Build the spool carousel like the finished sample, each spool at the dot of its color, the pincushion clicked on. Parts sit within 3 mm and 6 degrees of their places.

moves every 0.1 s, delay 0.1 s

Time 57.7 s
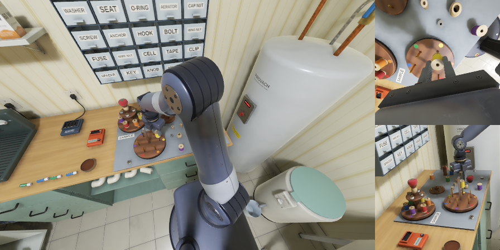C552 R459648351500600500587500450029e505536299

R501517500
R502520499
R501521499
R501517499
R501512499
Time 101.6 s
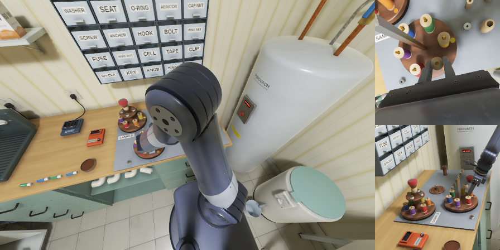C552 R455659337489589544597499526028e501533286

R501505499
hold
hold
R502500499500500500514
hold
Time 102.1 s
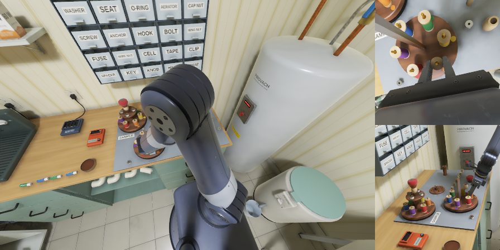C552 R454661337489589544597500526028e499534288

hold
hold
R501499499
R501491499
R502481501
R505472508500499500500
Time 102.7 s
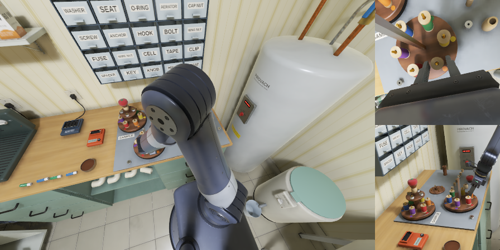C552 R455659337489589544597499526042e500533287

R510469518498499499500
R518475531496499499500
R525484540495498498500
R530491543495497498500
R532495543494497498500
